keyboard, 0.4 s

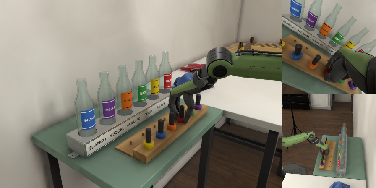R 125 371 700, 0 100 0, -73 0 69, 24, tips 15 26 125, 21 65 126, 4 65 125, -13 63 122. Base. Camera 1237, 0 38 92, 100 1 0

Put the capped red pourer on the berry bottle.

> f1 x17 thumb 1 13 -2 index 0 -7 -2 middle 0 -4 0
